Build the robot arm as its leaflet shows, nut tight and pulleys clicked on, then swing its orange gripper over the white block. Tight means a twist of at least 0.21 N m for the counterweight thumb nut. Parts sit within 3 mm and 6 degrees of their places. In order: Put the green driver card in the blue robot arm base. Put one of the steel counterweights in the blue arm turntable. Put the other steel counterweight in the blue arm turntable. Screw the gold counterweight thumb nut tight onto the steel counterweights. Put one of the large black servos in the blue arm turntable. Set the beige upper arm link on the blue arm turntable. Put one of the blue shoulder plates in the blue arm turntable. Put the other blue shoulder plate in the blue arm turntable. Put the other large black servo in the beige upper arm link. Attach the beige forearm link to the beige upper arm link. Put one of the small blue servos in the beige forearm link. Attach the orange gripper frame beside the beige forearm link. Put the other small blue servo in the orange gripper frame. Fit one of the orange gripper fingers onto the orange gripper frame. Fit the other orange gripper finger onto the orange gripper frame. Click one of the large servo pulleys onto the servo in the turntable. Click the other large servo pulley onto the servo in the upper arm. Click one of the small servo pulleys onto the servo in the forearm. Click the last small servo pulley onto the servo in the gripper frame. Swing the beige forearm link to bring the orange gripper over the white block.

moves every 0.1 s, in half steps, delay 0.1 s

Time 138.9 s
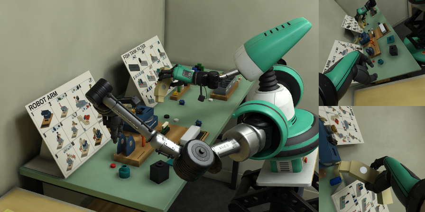C524 R509676720430545556431435467044t515517624i524576625m507576625r490543556l478542551e634660742 L469666565500600500479500402012t515472624i515434625m506456574r490460566l478461560e528660519

R473482476532474504500
R469482474530474504500
R466482469530472504500e474488500
R458480464529472506500e464484501
R451484459529474506500
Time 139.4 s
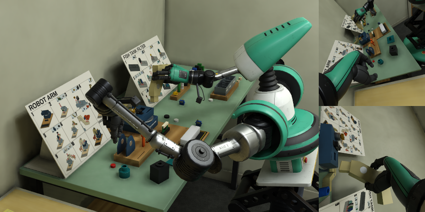C524 R501671713417528549445446437044t515517624i524576625m507576625r490543556l478542551e631659743 L469666565500600500479500402012t515472624i515434625m506456574r490460566l478461560e528660519

R440494450528476504500
R446506454524480503500
R466524469516486502500
R488530486508492501500
R497520495
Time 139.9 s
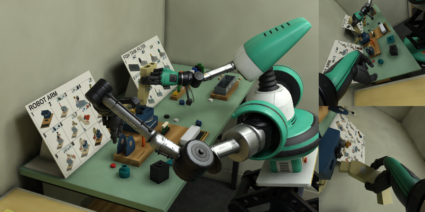C524 R489671702408516537460461417044t515517624i524576625m507576625r490543556l478542551e618657742 L469666564500600500479500402012t515472624i515434625m506456574r490460566l478461560e528660519

hold
hold
hold
R502502500
R502504500502500502500
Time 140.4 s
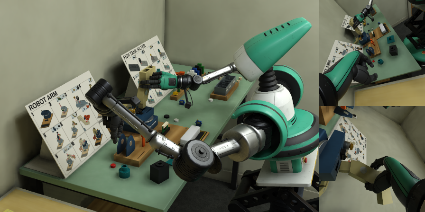C524 R488674702408515536461462416044t515517624i524576625m507576625r490543556l478542551e617659742 L469666564500600500479500402012t515472624i515434625m506456574r490460566l478461560e528660519

R502506498
R500506498500498502500
R500506498500498502500
R502506500
R502506500
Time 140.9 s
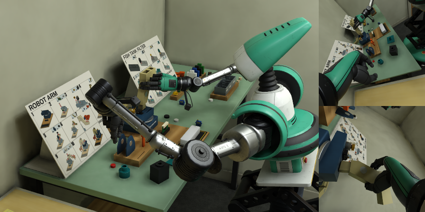C524 R488676701407513535462461416044t515517624i524576625m507576625r490543556l478542551e617661742 L469666565500600500479500402012t515472624i515434625m506456574r490460566l478461560e528660519

R502506498
R500506498
R500508498
R500510500t502527493i499488498m499487496
R500510500
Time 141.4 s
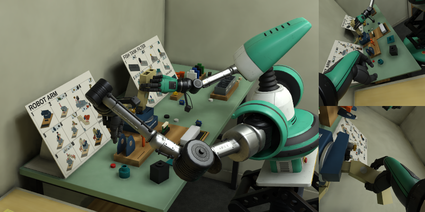C524 R488678701407513535462461416044t516517624i524576625m507576625r490543556l478542551e616662742 L469666565500600500479500402012t515472624i515434625m506456574r490460566l478461560e528660519

R502510500e498498500
R502508500
R500508500
R500510500
R500510500
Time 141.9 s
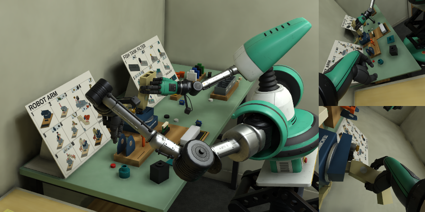C524 R488681701407513535462461416044t516517624i524576625m506576625r490543556l478542551e616662742 L469666564500600500479500402012t515472624i515434625m506456574r490460566l478461560e528660519

R502510500
R500510498
R500510498
R500508500
hold
